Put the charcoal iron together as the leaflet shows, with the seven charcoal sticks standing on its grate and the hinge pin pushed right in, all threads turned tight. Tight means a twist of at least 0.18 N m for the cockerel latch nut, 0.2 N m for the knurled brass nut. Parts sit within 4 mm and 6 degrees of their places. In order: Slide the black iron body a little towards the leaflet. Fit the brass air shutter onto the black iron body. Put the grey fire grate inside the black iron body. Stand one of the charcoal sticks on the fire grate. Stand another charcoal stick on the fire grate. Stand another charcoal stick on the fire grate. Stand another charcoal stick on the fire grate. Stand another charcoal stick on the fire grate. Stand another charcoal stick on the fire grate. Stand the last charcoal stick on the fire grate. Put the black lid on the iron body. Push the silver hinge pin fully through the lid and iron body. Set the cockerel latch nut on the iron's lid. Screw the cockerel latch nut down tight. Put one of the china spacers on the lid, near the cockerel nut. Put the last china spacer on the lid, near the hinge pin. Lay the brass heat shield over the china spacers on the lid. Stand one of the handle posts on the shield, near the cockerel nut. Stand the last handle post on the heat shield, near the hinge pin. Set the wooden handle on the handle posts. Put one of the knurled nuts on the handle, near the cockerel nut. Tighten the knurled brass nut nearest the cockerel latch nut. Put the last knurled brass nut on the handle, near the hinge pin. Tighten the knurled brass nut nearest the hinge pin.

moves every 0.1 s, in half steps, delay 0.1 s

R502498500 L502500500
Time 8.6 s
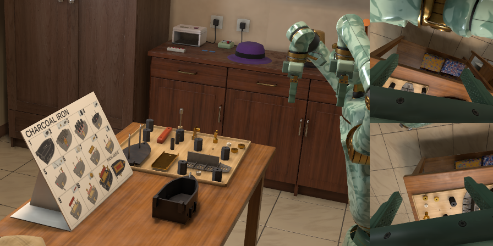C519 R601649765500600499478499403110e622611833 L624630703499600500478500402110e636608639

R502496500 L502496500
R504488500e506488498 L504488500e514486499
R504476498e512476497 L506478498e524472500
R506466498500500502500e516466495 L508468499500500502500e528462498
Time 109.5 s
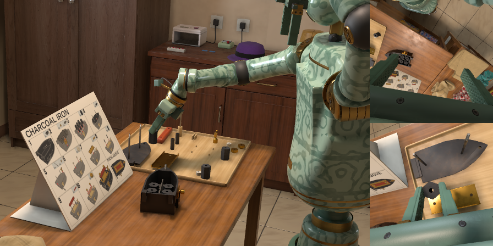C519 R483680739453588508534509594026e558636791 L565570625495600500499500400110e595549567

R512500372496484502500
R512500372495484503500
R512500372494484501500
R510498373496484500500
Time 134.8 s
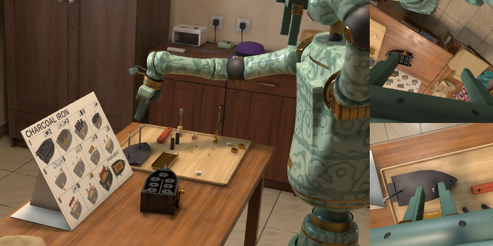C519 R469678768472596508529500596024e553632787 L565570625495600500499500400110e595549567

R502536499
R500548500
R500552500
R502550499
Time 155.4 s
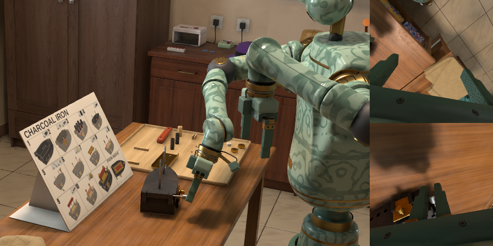C519 R513696649468592478490473404012e535620730 L547629591500600500528500404110e599593544

R490498503500500500500
R490498503
R490498503
R487498502
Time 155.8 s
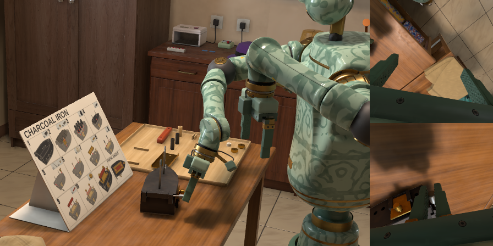C519 R511696649468592478490473404012e535620730 L547629591500600500528500404110e599593544

R487498502
R490498503
R490498503
R490498503
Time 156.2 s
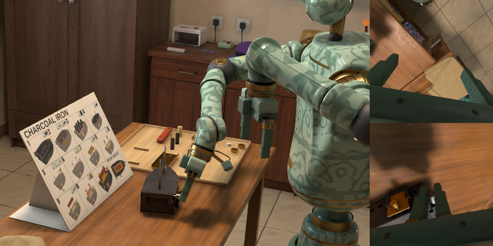C519 R509696649468592478490473404012e535620730 L547629591500600500528500404110e599593544

R492498502
R493498503
R495498503500500500500
R495498503
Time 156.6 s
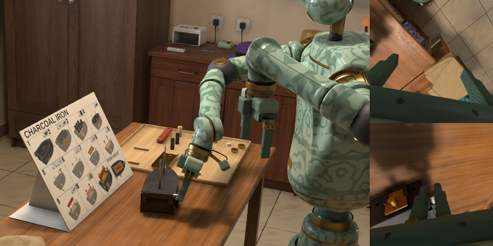C519 R507696650468592478490473404012e535621730 L547629591500600500528500404110e599593544

R500498500
hold
hold
hold
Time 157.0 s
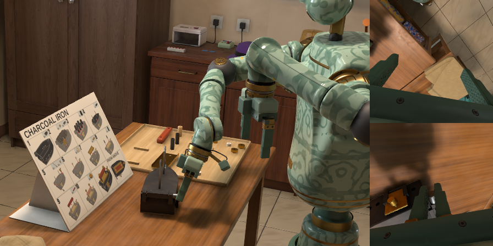C519 R507696650468592478490473404012e535621730 L547629591500600500528500404110e599593544

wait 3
R498498501
R496498502
R495498503
R492500502
R490500503
R500500500500500500500
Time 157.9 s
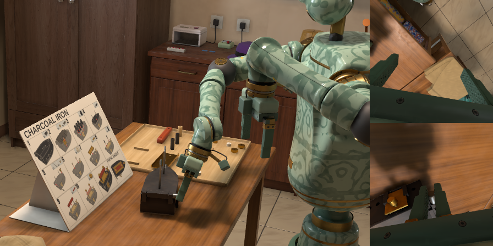C519 R507696650469592478490473404012e535621730 L547628591500600500528500404110e599593544

hold
hold
hold
hold
R501500502500500500513
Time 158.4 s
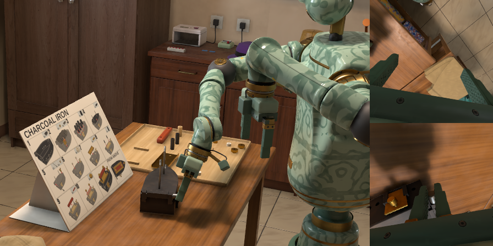C519 R507696649469592478490473404012e535621730 L547629591500600500528500404110e599593544

hold
hold
R502498499
R502488499
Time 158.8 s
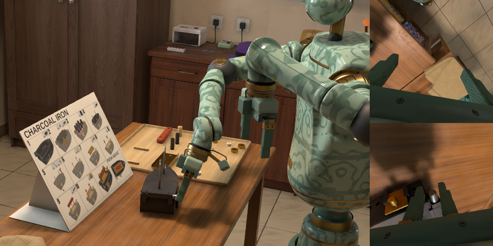C519 R507696650469592478490473404025e535621730 L547629591500600500528500404110e599593544

R502466499
R504442509499498498500
R509418529502492495500
R515420559505484491500
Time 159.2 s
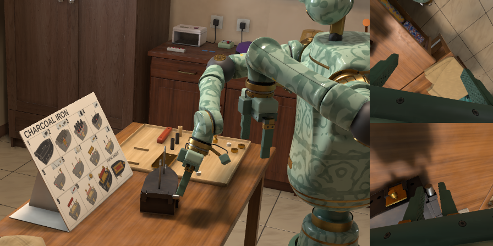C519 R507689650469592477490473404025e534617732 L547629591500600500528500404110e599593544

R525458594507472488500
R532494622509466482500
R535512634510464480500
R535516634512462479500
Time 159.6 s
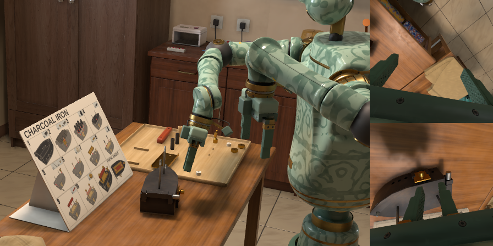C519 R512679668481596477506478403025e533610751 L547629591500600500528500404110e599594544

R537518633513462481500
R538518635513462481500
R536518636516462481500
R534518637518462482500
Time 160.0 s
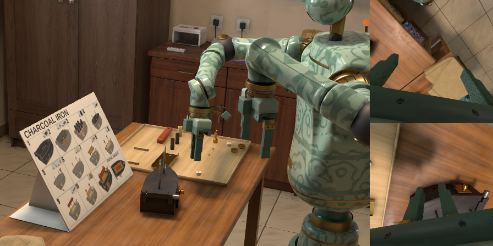C519 R519683696500598482530483406025e540610774 L547629591500600500528500404110e599594544

R534518637519464484500
R535516638519464484500
R535516638519462484500
R533516639520462486500
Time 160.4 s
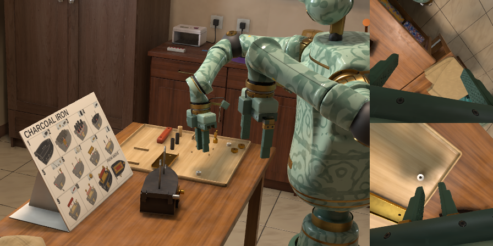C519 R526686725515599496552489416025e549609790 L547629591500600500528500404110e599594544

R532516640521464488500
R532516640522464490500
R531514638523462491500
R529514639523462493500
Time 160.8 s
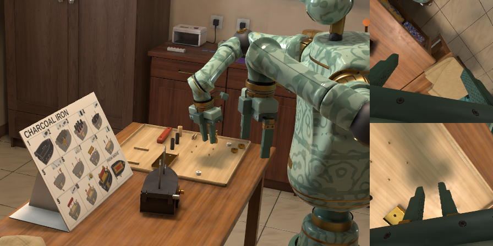C519 R532689755522597515573494432025e561609802 L547629591500600500528500404110e599594544

R529514639524462495500
R529514639524462495500
R527514636524464495500
R524512619521468497500
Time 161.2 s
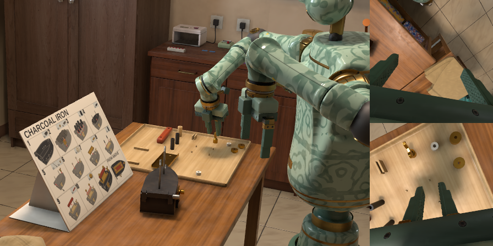C519 R538692784518592535589500454025e575610811 L547629591500600500528500404110e599594544

R518508589516476497500
R512504557511484499500
R506502526506492499500
hold
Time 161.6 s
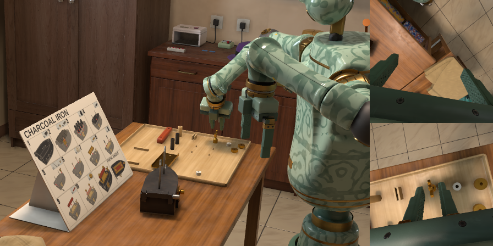C519 R542694803513587548596502470025e585610816 L547628591500600500528500404110e599593544

hold
R498518501
R495538504499502498500e479504492
R495544504
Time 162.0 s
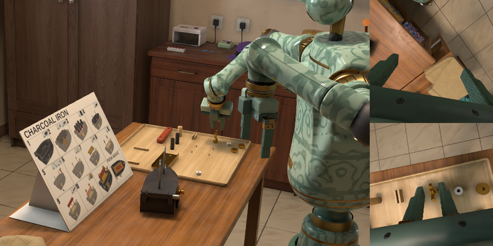C519 R542695804513586549596502471025e585611815 L547628591500600500528500404110e599593544

R496538502
R502522499
R502506499
hold
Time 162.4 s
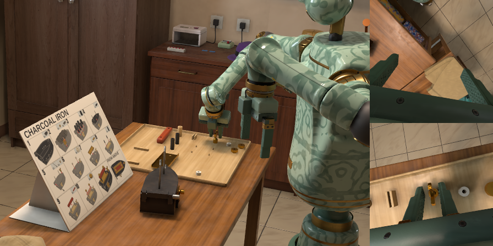C519 R541703805514586548596501471025e581613814 L547629591500600500528500404110e599593544

R500498500500498500475
hold
R500500500500500500500
hold
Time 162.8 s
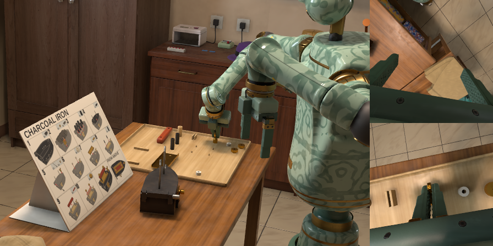C519 R541703804514586548596501471005e581613814 L547628591500600500528500404110e599593544

hold
hold
R500476500
R498452492498496501500
R486434467500484500500
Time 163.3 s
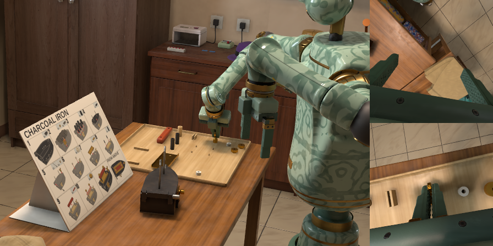C519 R541701804514586548596501471005e582612814 L547629591500600500528500404110e599593544

R473432435500468500500
R460450406500454500500
R451472388502446499500
R449482380502442499500
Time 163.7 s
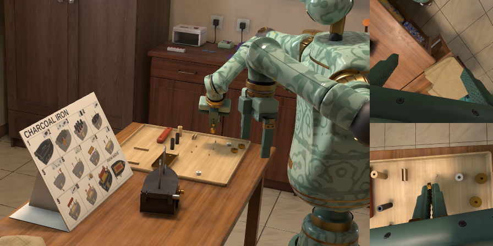C519 R536689792503587549600501492005e579609813 L547628591500600500528500404110e599593544

R448484378499440498500e418498448
R450486377497440499500
R450486377498440501500
R449486376498440501500
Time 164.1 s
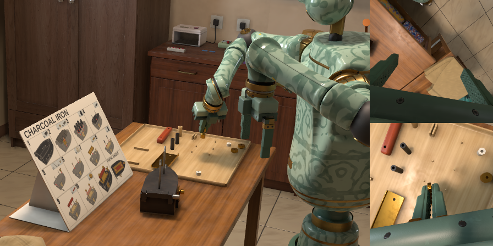C519 R524685766483587547594500535005e561609802 L547629591500600500528500404110e599593544

R449484376498440501500
R450484373498440501500
R450486373498440501500
R451486375500440500500
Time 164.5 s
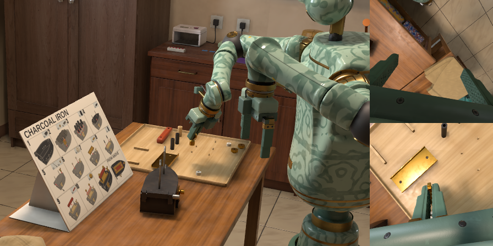C519 R514682739465587534569500572005e548611788 L547628591500600500528500404110e599593544

R451484375498440501500
R455484378498442501500
R459486387498446501500
R467488414498458501500
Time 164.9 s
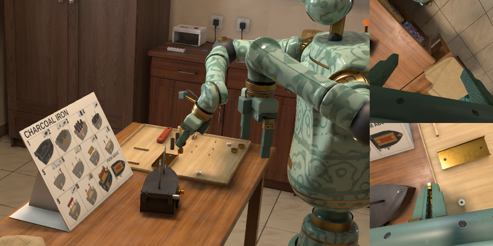C519 R504680713454587517533499594005e540613773 L547628591500600500528500404110e599593544

R478492444498472501500
R489496472498486501500
R497498493
hold
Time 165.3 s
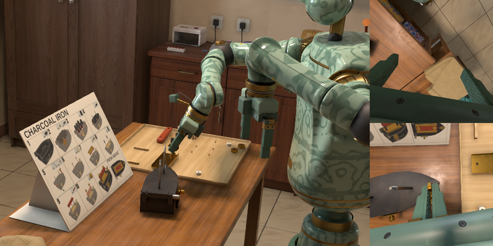C519 R499678699452588506511500599005e537614766 L547629591500600500528500404110e599593544

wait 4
R501500502
hold
hold
hold
R496502500
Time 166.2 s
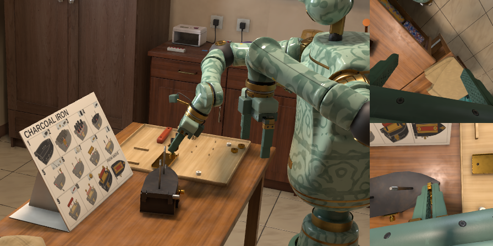C519 R499678699452587505511500599005e537614767 L547629591500600500528500404110e599594544

R485508501
R478512500
R478512500
R485512501
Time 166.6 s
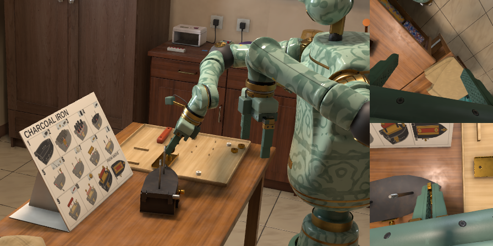C519 R495680699452588506511500599005e537616766 L547629591500600500528500404110e599594544

R494512501
R500512500
R500510500
R501510502
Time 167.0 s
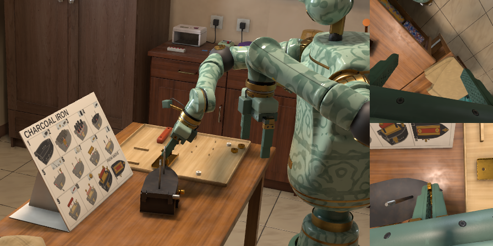C519 R494683699452588505511500599005e537618765 L547629591500600500528500404110e599594544

R501510502
R501512502
R501516502
R501518502
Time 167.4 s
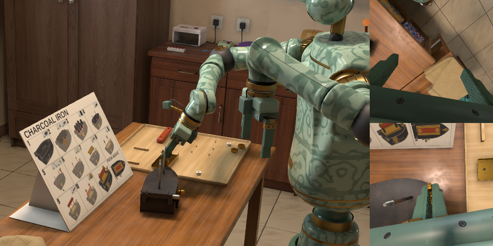C519 R494684699451587505511500599005e537618765 L547628591500600500528500404110e599593544

R501520502
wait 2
R501506502
R504492503
R510480502
